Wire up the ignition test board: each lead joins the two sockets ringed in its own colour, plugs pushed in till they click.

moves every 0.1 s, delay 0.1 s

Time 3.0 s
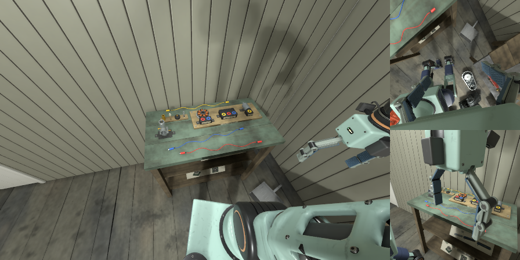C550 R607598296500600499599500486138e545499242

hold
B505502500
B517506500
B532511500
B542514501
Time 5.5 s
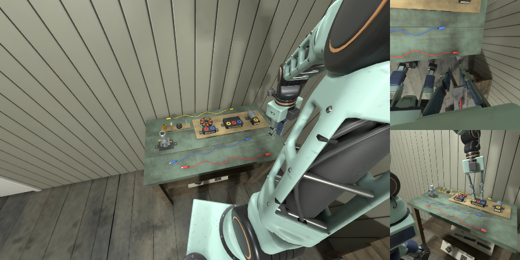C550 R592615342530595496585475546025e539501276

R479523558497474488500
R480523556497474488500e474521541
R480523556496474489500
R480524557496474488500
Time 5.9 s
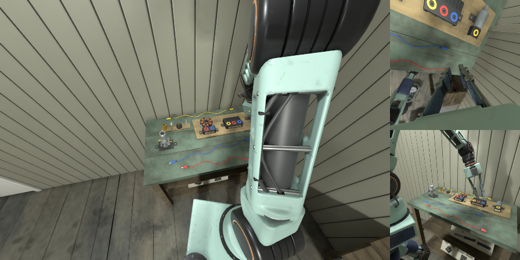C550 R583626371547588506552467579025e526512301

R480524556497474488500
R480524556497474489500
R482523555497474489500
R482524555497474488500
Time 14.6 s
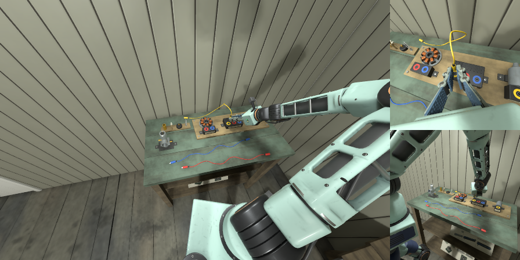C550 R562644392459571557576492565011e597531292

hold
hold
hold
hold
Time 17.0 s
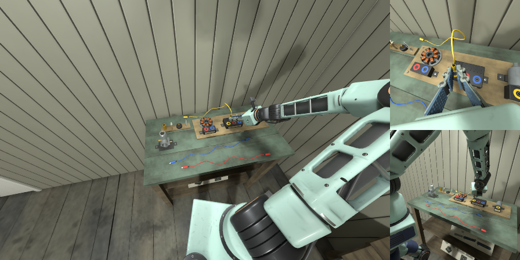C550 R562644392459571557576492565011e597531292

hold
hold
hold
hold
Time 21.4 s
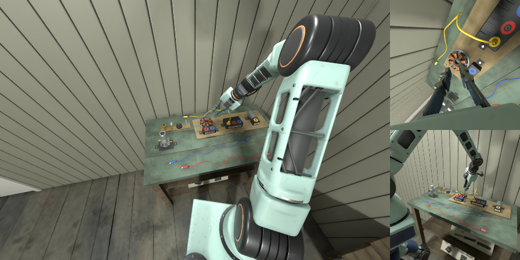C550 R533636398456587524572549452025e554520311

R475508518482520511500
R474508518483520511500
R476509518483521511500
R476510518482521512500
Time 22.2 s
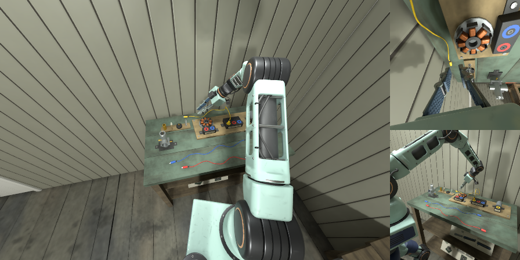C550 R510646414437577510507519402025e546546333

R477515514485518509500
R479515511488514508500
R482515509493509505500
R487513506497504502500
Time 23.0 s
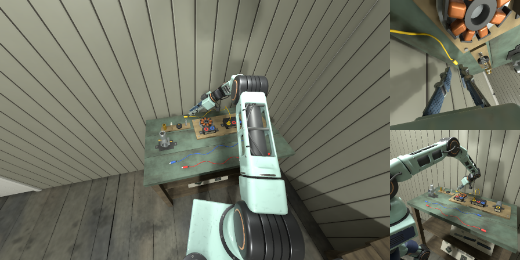C550 R499654420430571511484499401025e543558339

hold
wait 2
R495505500500501501500
R490510501501502501500
R487514501501503501500
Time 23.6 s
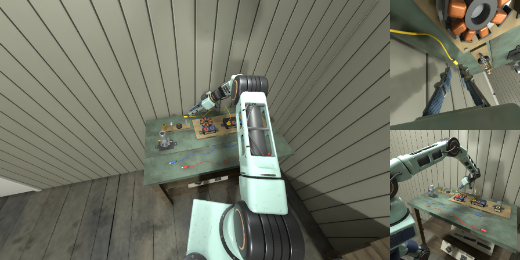C550 R498655421430571511484499401025e543558339

R486515501500503501500
R487514502500502501500
R490510503
R495506501
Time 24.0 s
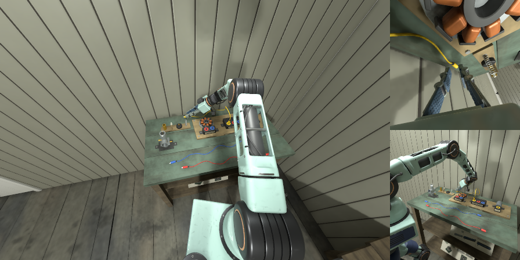C550 R491662421429569514480500402025e541562340

R498502500500501500500
R500500500
hold
hold
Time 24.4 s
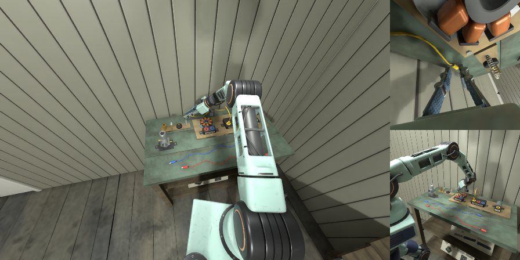C550 R490663422429569515479500402025e541563340

R500500500500500500475
hold
hold
hold
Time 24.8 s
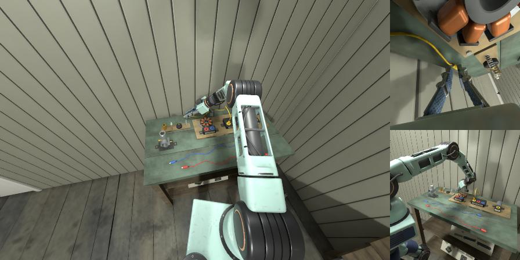C550 R491663422429569515479500402012e541563340

hold
hold
hold
hold
R500502500500500500519
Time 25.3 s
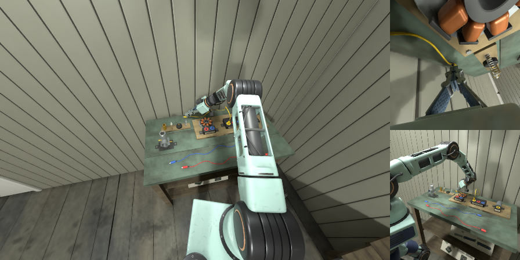C550 R491662422429569515479500402000e541562340

R500501500
hold
R499501500
R499501500500499499500
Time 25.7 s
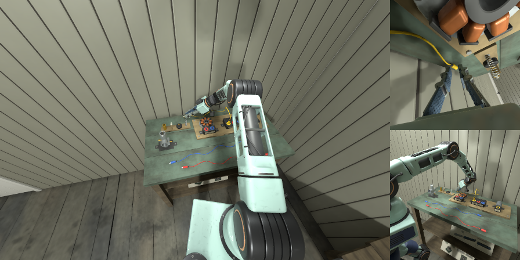C550 R491663422429569515479500402025e541562340

R498504500500498499500
R498505500500498499500
R498505500500498499500
R498503500
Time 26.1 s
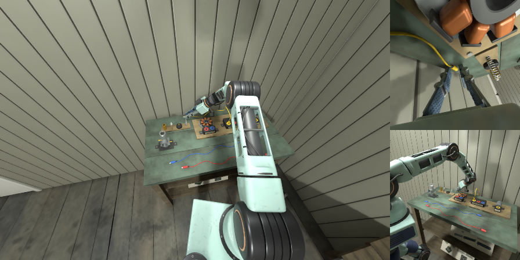C550 R490664422430570513481500402025e540564341

hold
R499502500
hold
hold
R499501500500499500490
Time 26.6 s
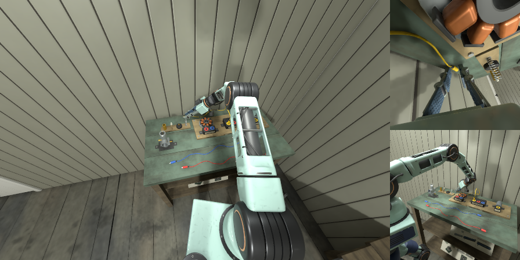C550 R490664422430570513483500402025e540565341

R499500500500499500490
R500500500500500500477
hold
R500499500
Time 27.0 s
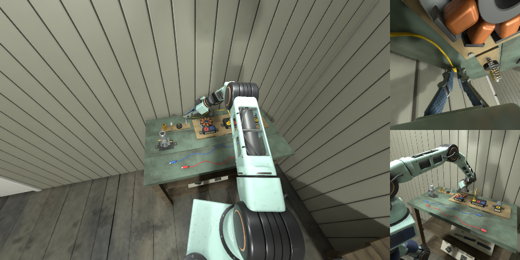C550 R490664422430570512483500401011e540565341

hold
hold
hold
R502491500
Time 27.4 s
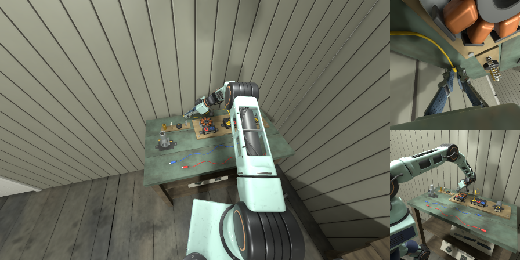C550 R490664422430570512483500401011e540565341

R505480499501499499500
R514470498503496496500
R523465497507492493500
R531463496510487490500
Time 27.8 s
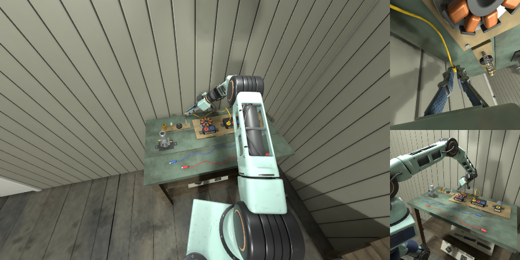C550 R496652421433573512489507401011e541555338

R536465495512485487500
R538469495514484486500
R541471494514483486500
R542474494514484486500
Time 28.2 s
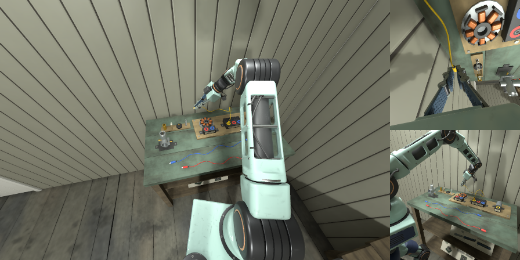C550 R510640419444582514512524404011e542544332

R542477494514484486500
R543479493514484486500
R544480493513484486500
R545482492513484486500
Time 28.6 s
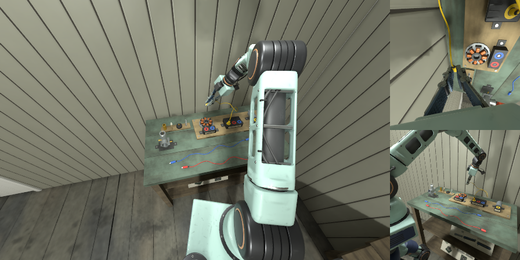C550 R529629416459589520542538417011e545532324

R545484492514484487500e506480480
R546486492514484486500e508481479
R547489491514484486500e512482479
R547492491514484486500
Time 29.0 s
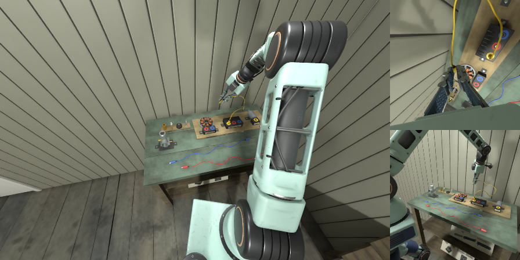C550 R549622412471591530568542439011e548522315

R547494491514484486500
R547497490514484486500
R548500490514484486500
R549503490514484486500
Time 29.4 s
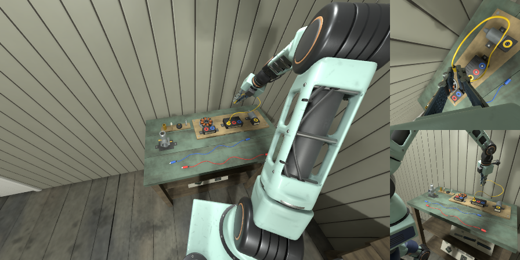C550 R570620407481588544588535467011e556516306

R547506490514484486500
R546510490514484487500
R546515490514484487500
R546522490515484486500
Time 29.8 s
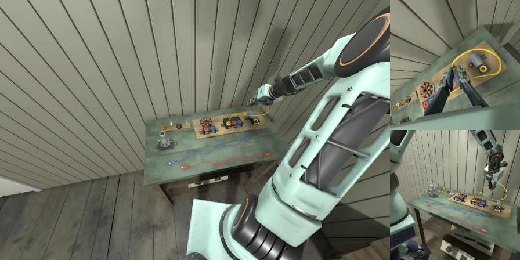C550 R590624402486581557598520496011e569516298

R541527491514485487500
R532533492511489490500
R523537495507493493500
R512532498
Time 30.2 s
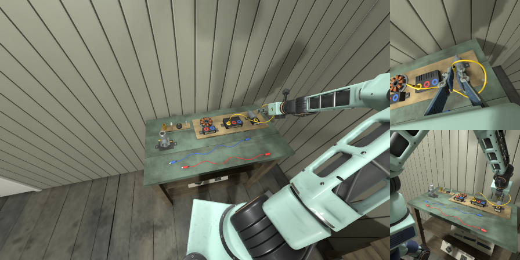C550 R606639398487571569598501518011e599531287

R504523499501499499500
R501512499
hold
R500501500
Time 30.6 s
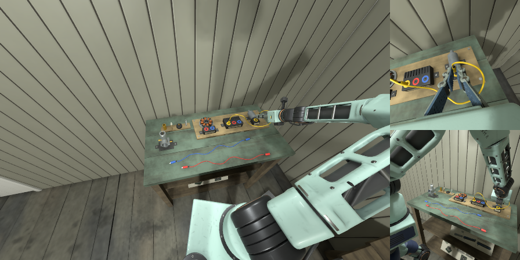C550 R608646398486571569598500519011e605537286

hold
hold
hold
R499505499501500498500
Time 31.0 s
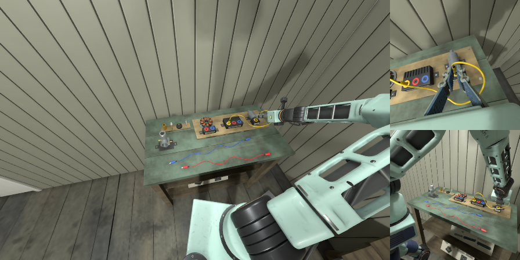C550 R608646398487571569598500519011e605537286

R498509499501500497500
R498509499
R499507499
R500507500
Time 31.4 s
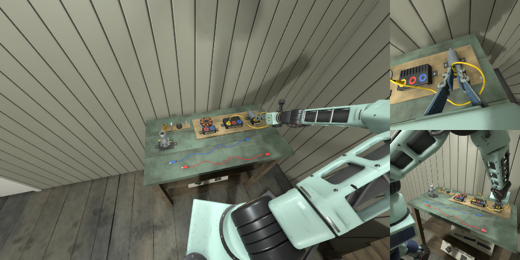C550 R607649398488571570598497519011e608540285

R501508500
R501509499499500500500
R501511499497500499500
R501513499496500499500
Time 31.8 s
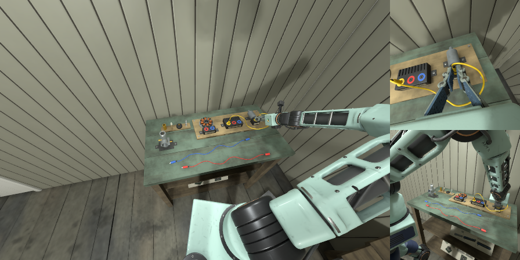C550 R607651398488570570598497519011e610543285

R501515498495500499500
hold
R501512498
hold
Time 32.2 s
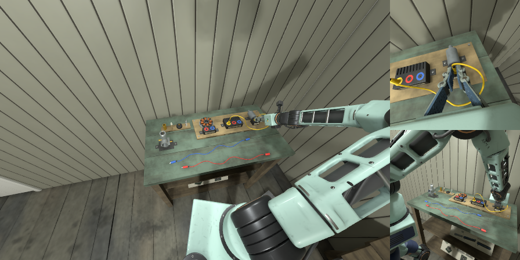C550 R607652399489572569598497520011e608542288

hold
R500506498499501501500
R501501499501501501500
R501499499
R501497499500500500500
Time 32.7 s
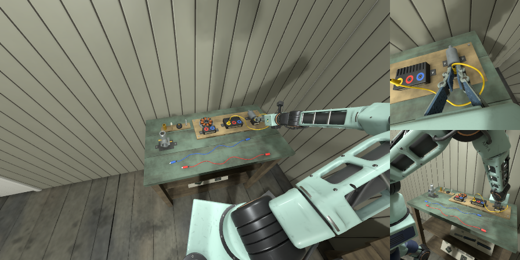C550 R607652398488571569598497519011e610543285

hold
R500497499501500500500
hold
hold
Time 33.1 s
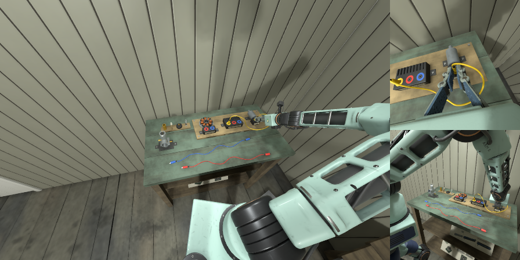C550 R607652398488571569598497519011e610543285

R501499499501500500514
R501499498
R500493491500500500500
R498486485499499499500
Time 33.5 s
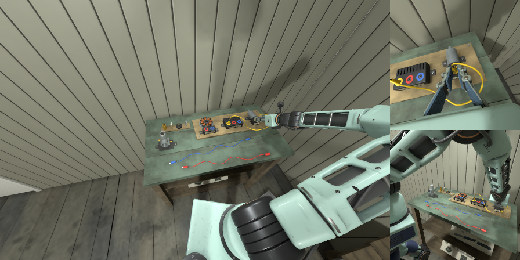C550 R607652397488570570598497519025e610542283

R496484479497496495500
R494488476494491490500
R490493479491486485500
R490496483488483481500
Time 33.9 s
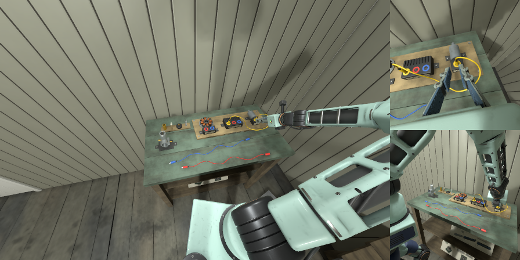C550 R605646388490576565595488529025e599528283

R489498484487482479500
R489499484487482478500
R488500484487482479500
R487500485487482478500
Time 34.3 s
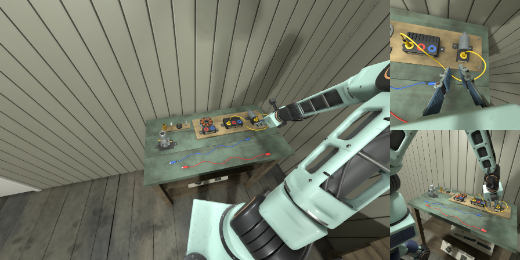C550 R601645382499587550580471553025e582519292

R487501486487483479500
R486502486487483479500
R485503487488483479500
R484503487488482479500e442501515
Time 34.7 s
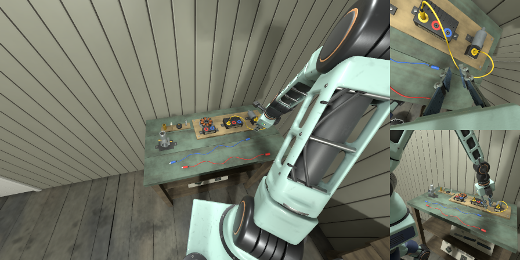C550 R595645374518593533548463579025e552513302

R483504487487482478500e441505514
R483505489487482478500e439510513
R482506490487482478500e433516512
R481507490487482478500e427522510
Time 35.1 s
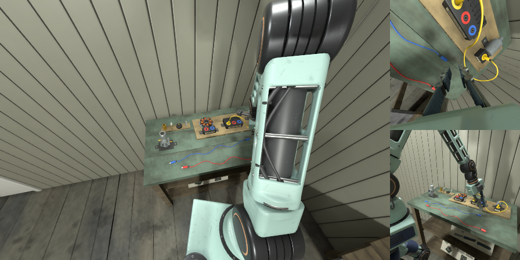C550 R588646369538589524513469594025e526516307

R480507491488482478500e425528506
R481507493488483479500
R484508495490485481500
R487510496492488484500
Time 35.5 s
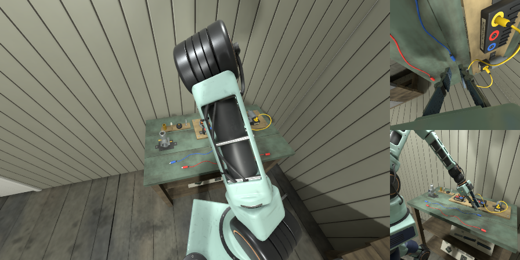C550 R579649366559578521480489597025e497529309

R492512499494491489500
R498513501496495494500
R501511501
hold
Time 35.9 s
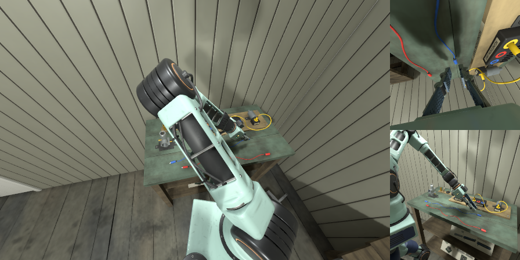C550 R577654366567571522468500595025e486540310

hold
hold
hold
R504505503
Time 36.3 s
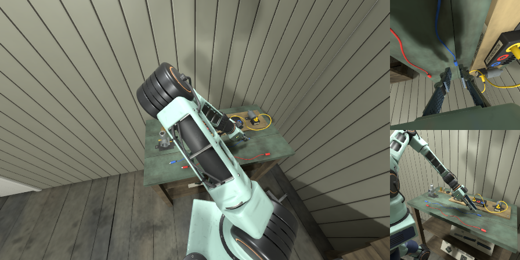C550 R577654366567571522468500595025e486540310

R509510505
R513514507
R514515506
R512513504
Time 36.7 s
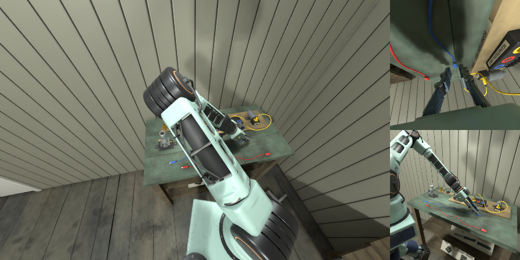C550 R582660368567571522469500595025e488546316

R508510503
R504506502
R502503501
hold
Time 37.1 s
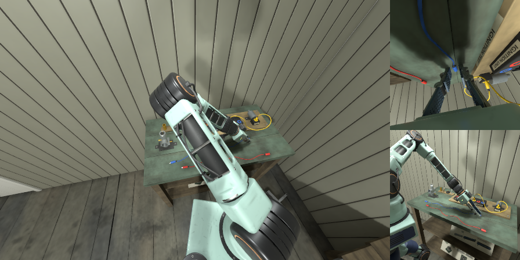C550 R584663369567571522468500595025e488549318

hold
R500500500500500500475
hold
hold
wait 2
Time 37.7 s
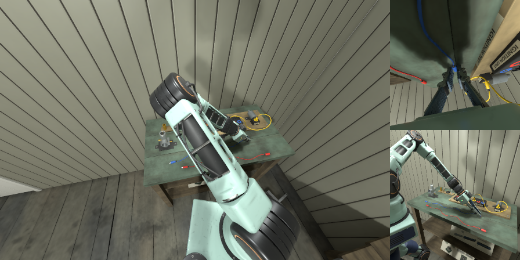C550 R584663369567571522468500595012e488549318

hold
hold
hold
R500490501500500501500
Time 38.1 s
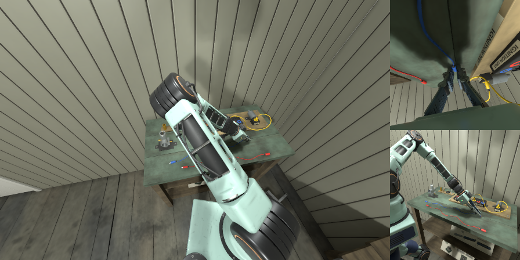C550 R584663369567571522468500595011e488549318

R500480502500501503500
R500476504500504510500
R500475506500506517500
R501471510500507521500e590438484
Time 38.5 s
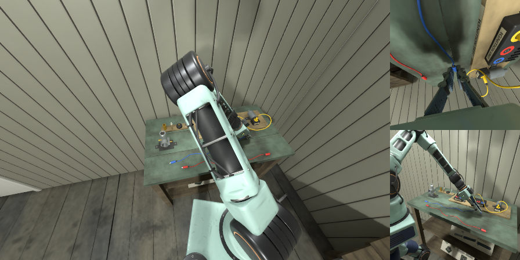C550 R584655370561577520472497596011e498537316

R502468512501508524500e588451478
R501470513501508525500e578468478
R501472515501508526500e569480480
R501474516501508526500e561491484
